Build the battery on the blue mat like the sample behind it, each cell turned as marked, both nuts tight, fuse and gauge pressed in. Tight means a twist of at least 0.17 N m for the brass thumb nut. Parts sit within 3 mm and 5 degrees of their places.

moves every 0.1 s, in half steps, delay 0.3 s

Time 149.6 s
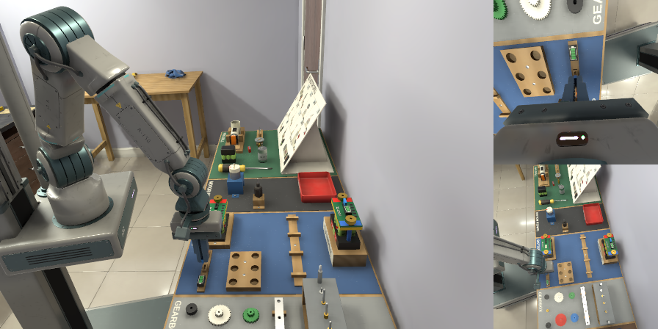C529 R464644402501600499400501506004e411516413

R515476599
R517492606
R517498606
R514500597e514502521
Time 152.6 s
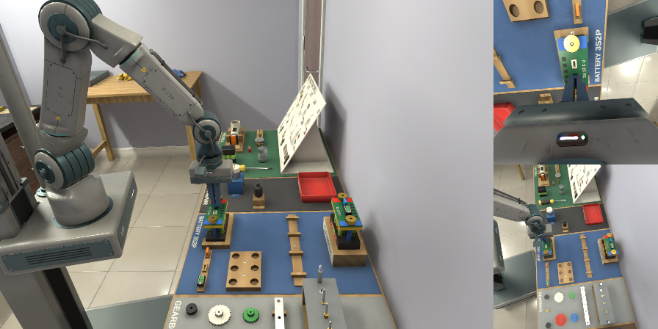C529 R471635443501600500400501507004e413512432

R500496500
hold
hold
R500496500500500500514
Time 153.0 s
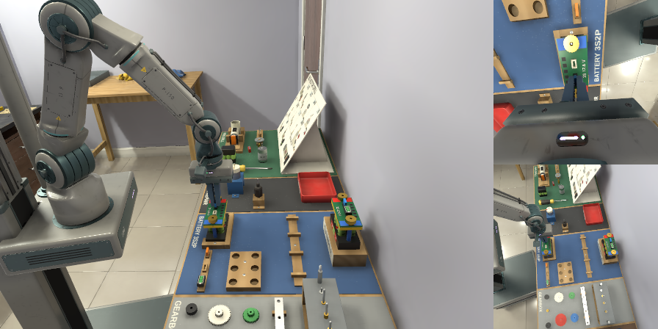C529 R470635443501600500400501507004e412511432

hold
hold
hold
hold
hold
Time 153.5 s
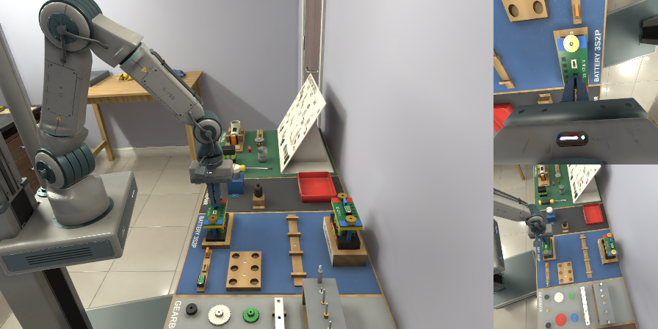C529 R470634443500600500400500507004e412511432

R500500500
R500488500
R500474497500500500512
R496472482
R493480460
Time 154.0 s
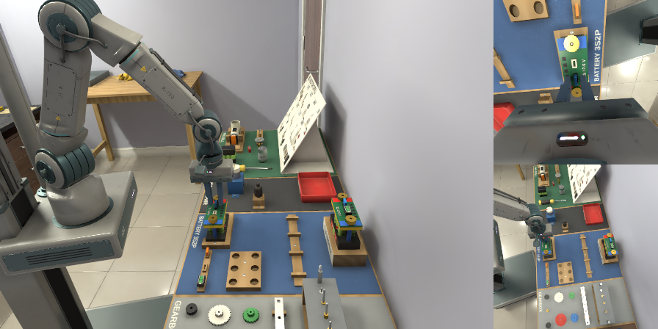C529 R470634443500600500400500507018e412511432

R491492430
R489498409e483500467
R488500397500498500500e485502461
R488500395e485502463
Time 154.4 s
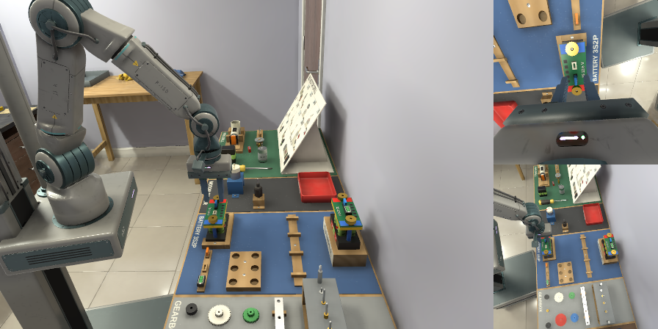C529 R470629439501600500400501506030e408509432

R488500395e490504464
R488504397e492508461
R487514399498500499500
R489530406
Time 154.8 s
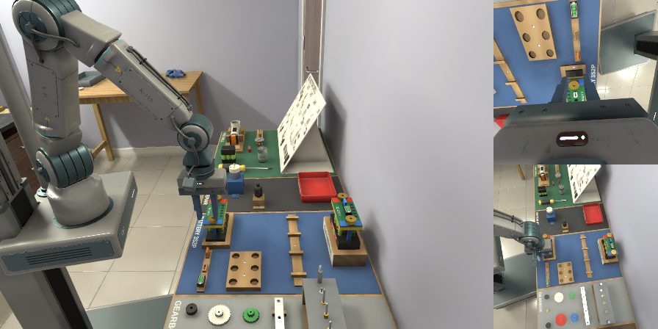C529 R467629418501600500400501506030e404510424

R492554428
R495572454
R497562478
R499542494
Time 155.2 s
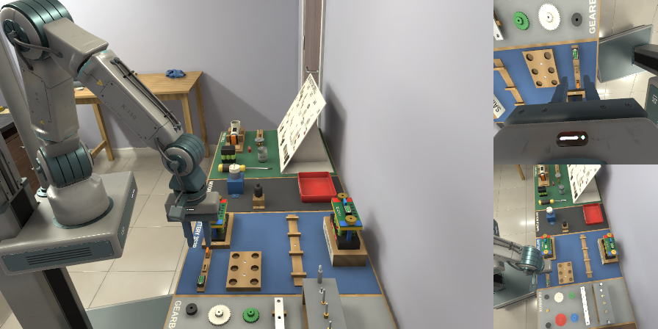C529 R464632396501600500400501506030e404513415

R499520502
R500506500500498500500
hold
R500500500500500500500
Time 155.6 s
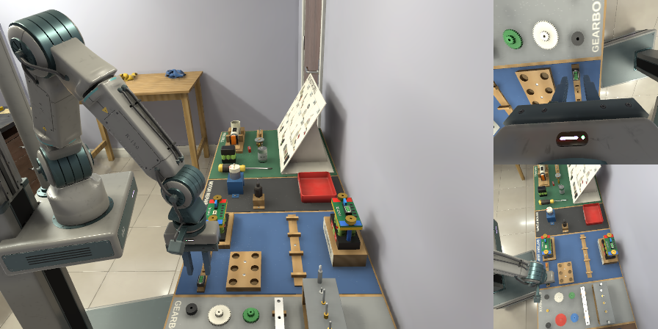C529 R464644389501600500400501506030e411519407

hold
R500508500
R500518500
R500526500500498500500
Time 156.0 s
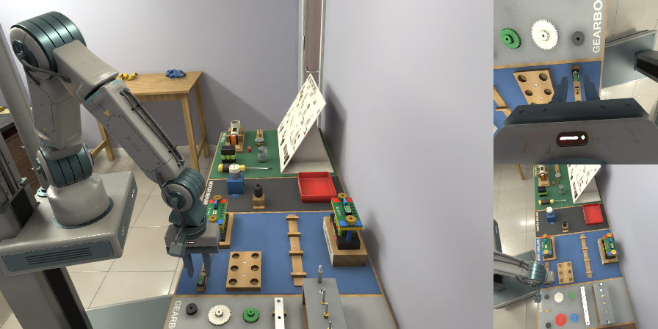C529 R464645389501600500400501505030e411519407

R500528500
R500522500e511512486
R500514500e506508489
hold
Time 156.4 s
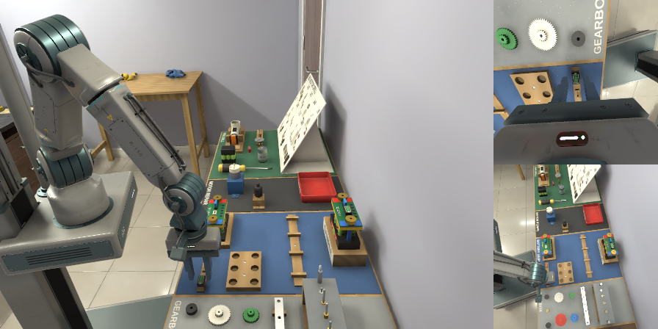C529 R464649389501600500400501504030e413521406

hold
R500500500500500500470
R500500500
hold
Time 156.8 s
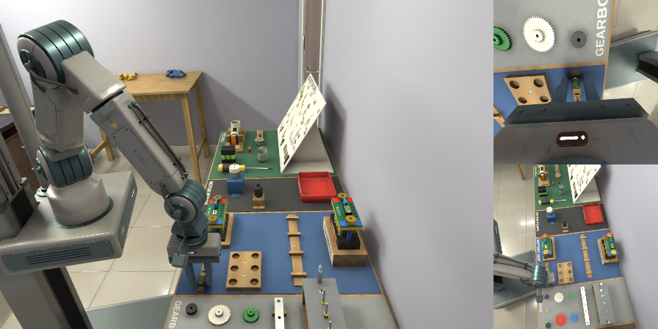C529 R464652389501600500400501504030e415523404

hold
hold
hold
R500486500
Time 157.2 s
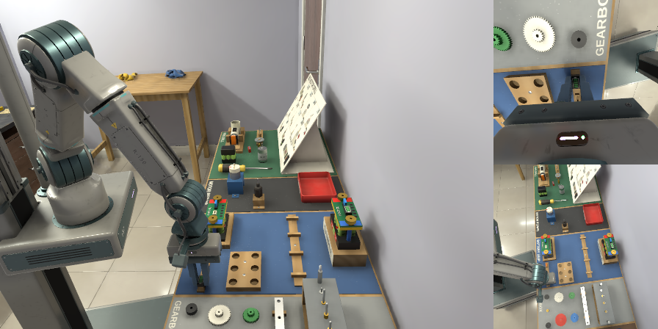C529 R464652389501600500400501504015e415523404

R500468500
R500442503
R500422507
R502416524
R506420545
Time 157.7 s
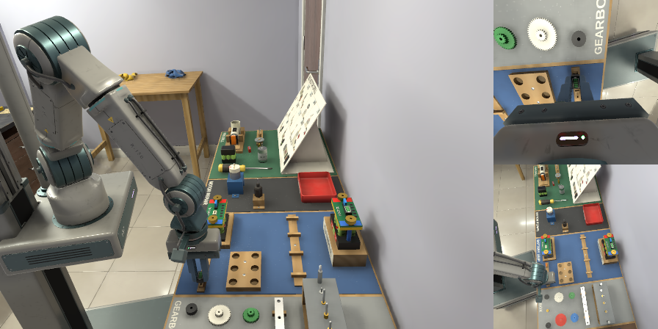C529 R464647389501600500400501504015e413521405

R510442569
R511464587500502500500e486480545
R513484595
R513496598
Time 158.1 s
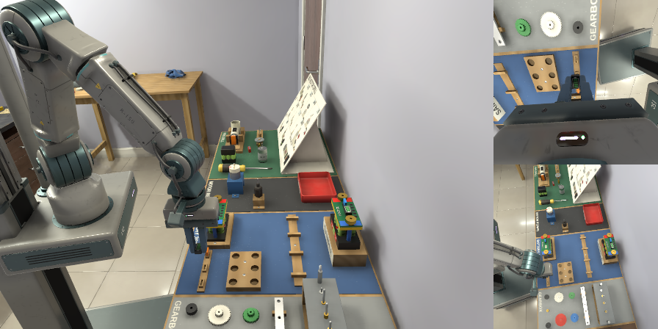C529 R465630396501600500400501504015e404513415

R513500601
R514500597
R511500584502502501500
R509502567
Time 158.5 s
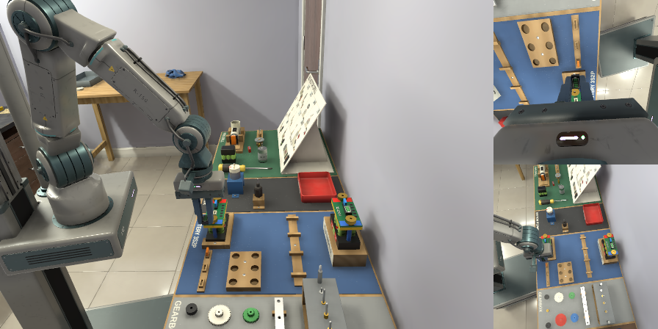C529 R467627417501600499400501505015e403509424

R505508539
R503514515
R502510501
R500504500
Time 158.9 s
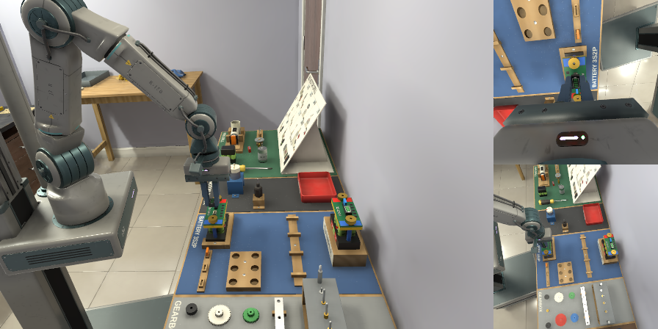C529 R470627434501600500400501506015e406509430

hold
hold
R500512500
R500522500500498500500e513508487
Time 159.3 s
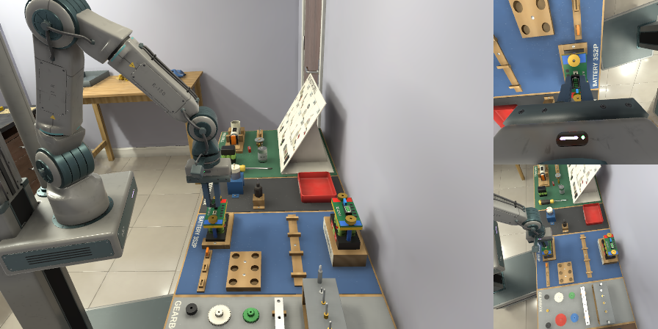C529 R470629435501600500400501506015e408509430

R500522500
R500514500
R500512500
R500514500
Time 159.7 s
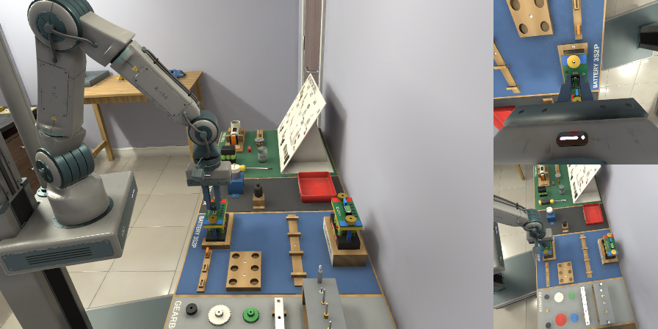C529 R470632435501600500400501505015e409510429

R498518499
R499522502
R499522502
R499526502
